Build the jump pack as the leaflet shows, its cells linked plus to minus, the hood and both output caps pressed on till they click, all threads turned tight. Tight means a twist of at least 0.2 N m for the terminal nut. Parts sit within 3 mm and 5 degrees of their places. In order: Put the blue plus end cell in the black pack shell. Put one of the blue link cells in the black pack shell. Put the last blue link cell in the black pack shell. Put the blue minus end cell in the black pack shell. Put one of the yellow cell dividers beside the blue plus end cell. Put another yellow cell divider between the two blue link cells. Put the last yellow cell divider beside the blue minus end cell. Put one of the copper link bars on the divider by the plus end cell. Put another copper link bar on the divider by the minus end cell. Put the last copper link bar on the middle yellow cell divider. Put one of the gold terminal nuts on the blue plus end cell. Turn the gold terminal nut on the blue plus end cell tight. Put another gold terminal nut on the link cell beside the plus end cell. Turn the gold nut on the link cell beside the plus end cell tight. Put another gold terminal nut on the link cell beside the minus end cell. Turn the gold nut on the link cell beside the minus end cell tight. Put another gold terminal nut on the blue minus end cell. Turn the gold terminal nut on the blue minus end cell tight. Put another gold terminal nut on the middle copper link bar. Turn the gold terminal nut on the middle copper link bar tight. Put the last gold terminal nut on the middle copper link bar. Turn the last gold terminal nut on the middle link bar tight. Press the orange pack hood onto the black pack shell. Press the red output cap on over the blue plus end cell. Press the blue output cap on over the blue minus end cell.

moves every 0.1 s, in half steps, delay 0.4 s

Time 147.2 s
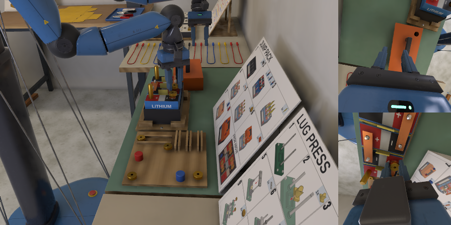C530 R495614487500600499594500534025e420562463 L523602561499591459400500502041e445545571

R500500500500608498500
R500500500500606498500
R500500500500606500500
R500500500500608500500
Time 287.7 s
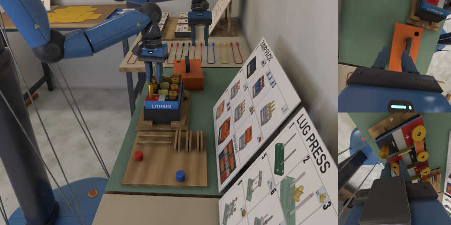C530 R478614502500600500595500467025e408566464 L523603561499591459400500502041e445545571

R500498498500608500500
R498498498500608500500
R498498498500608500500
R498498498500608502500
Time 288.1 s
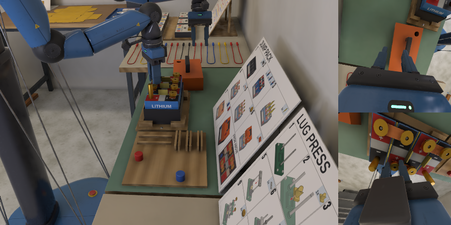C530 R478614502500600500532500405025e408565464 L523603562499591459400500502041e445545571

R500498498500606502500
R500498498500608500500
R498498498500606500500
R498498500500586500500
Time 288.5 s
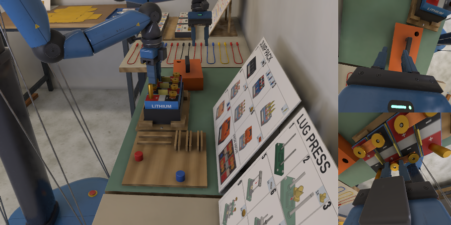C530 R478614502500600500452500412025e408566464 L523603562499591459400500502041e445545571

R498498500500562500500
R498498500500542500500
R498498500500528500500
hold
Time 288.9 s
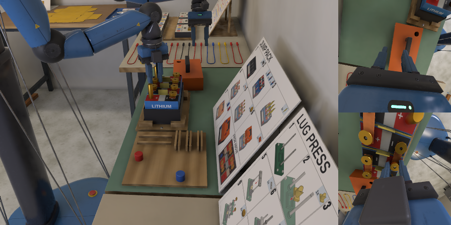C530 R478614502500600500404500473026e409565464 L523603561499591459400500502041e445545571

R500498498500506500500
hold
hold
R498498498500502500510
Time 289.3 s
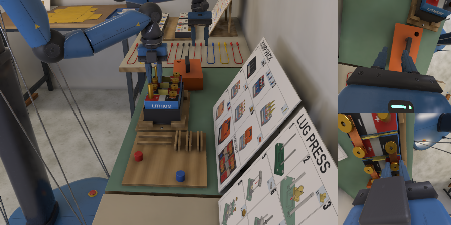C530 R478614502500600500400500507025e408565464 L523603561499591459400500502041e445545571

R498498498500502500508
hold
hold
R500496500
R500498500
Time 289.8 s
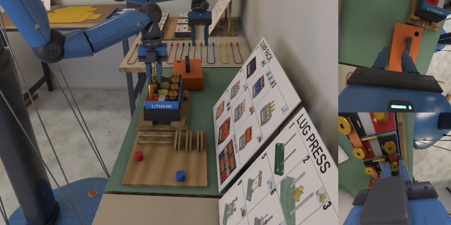C530 R478614502500600500400500509025e408565464 L523603562499591459400500502041e445545571

hold
hold
hold
R500476498500498500500 L481508498
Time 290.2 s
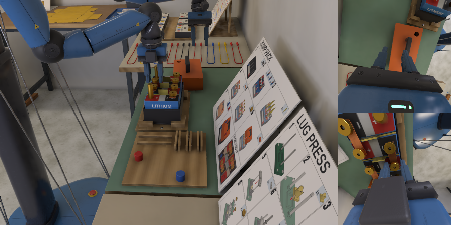C530 R478614502500600500400500510033e408565464 L523603561499591459400500502041e445545571

R496454491500494500500 L464516495
R490448461498478498500 L449524492
R483454430495460497503 L445524493
R479470408493448495500 L456520493
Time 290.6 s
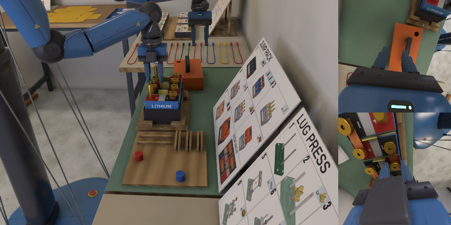C530 R478613502500600500400500510033e408565464 L523603561499591459400500502041e445545571

R477488399492442493500 L474512495
R476498397493442495500 L489504496
R478502396491442496500
R478504396491440494500 L500500500
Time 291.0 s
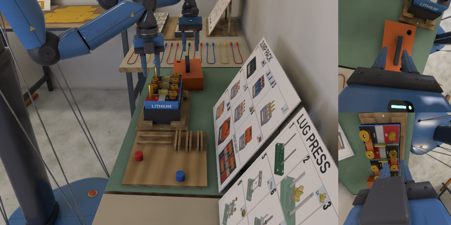C530 R476603491502600499401502488033e406566462 L512608560499591459400500502041e435553569

R477504399492440493500
R477502399493440495500
R477502399491440496500
R476504397491440494500
